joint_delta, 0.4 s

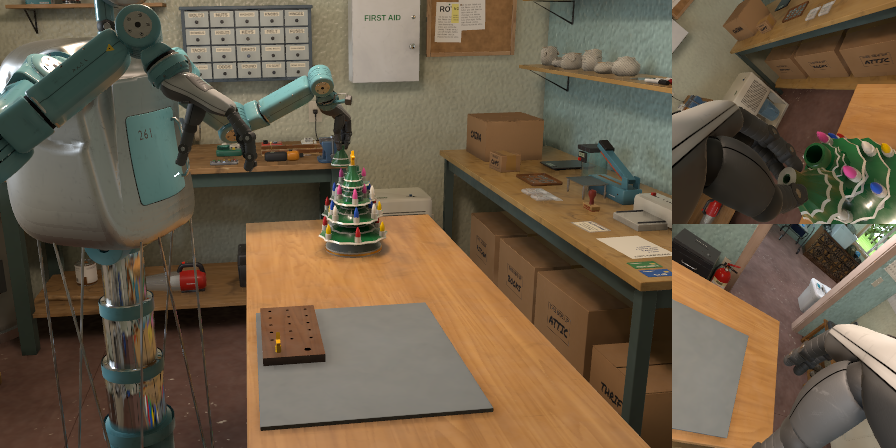R joints 48 67 -16 119 67 -96 33, 429 -371 413, 0 0 -100, 100 0 0, 96, tips 15 -12 123, 21 106 124, 4 106 125. L joints 10 54 19 96 17 -104 62, 360 640 264, 0 -1 -100, -14 -99 1, 11, tips 15 -33 124, 24 -58 125, 6 -61 125. Torso joints 510. Base. Camera 906 -1378 619, -26 93 -28, 96 27 -2

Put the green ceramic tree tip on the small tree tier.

R500501501500501500500500 L646514400314451549517489t501485495i499506498m500509496
